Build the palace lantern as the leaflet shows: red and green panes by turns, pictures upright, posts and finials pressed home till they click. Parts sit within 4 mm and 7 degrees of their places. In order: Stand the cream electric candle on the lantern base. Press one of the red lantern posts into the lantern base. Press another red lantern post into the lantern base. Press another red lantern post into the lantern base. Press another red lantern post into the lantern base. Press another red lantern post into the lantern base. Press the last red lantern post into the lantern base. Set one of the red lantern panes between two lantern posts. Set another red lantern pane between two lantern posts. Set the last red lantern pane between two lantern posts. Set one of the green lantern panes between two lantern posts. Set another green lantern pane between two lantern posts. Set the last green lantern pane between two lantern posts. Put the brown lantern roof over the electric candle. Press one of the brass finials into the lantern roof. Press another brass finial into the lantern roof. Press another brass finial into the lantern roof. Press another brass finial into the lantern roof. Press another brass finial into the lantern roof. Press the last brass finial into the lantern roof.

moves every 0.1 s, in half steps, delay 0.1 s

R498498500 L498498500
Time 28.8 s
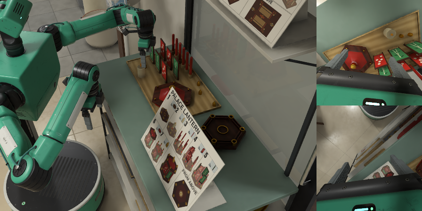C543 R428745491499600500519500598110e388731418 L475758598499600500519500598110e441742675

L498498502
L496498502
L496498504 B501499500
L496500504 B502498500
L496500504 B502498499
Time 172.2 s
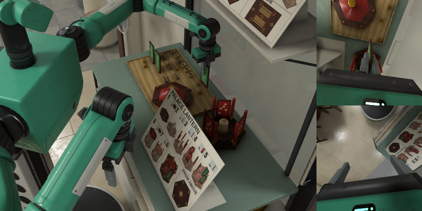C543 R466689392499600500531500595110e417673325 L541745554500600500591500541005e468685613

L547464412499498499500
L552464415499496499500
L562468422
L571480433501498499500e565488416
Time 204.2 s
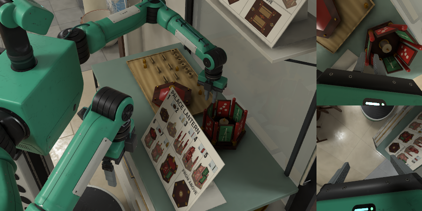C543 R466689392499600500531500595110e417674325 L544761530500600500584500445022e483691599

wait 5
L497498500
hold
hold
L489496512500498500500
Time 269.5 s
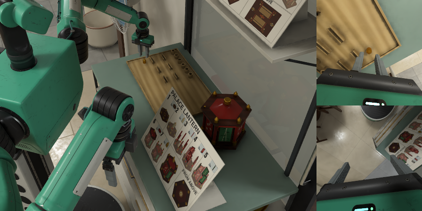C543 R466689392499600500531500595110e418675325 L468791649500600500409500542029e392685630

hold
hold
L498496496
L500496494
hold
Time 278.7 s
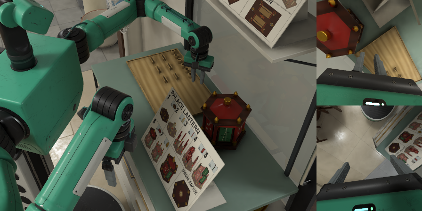C543 R465689393499600500531500595110e417675325 L529743541501600500409501542025e471690611

L480478545
L488484524
L495490511
hold
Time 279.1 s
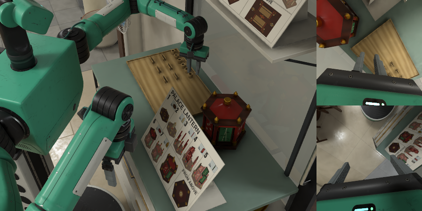C543 R466689392499600500531500595110e417675325 L526739550500600500409500542025e462690617

hold
L496498499
L496498499
hold
hold
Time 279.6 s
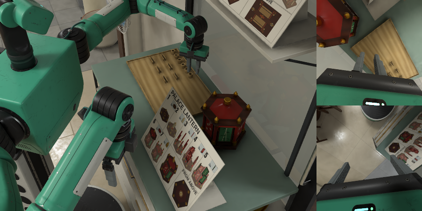C543 R466689392499600500531500595110e418675325 L526739550500600500409500542025e461690617

hold
hold
hold
hold
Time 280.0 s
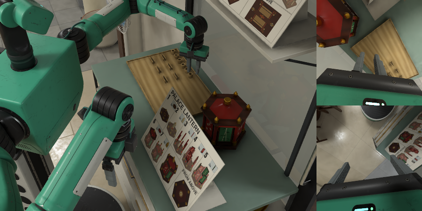C543 R466689392499600500531500595110e418675325 L526739550500600500409500542025e461690617

hold
hold
hold
hold
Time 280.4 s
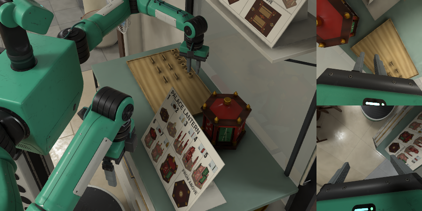C543 R466689392499600500531500595110e418675325 L526739550500600500409500542025e461690617

done
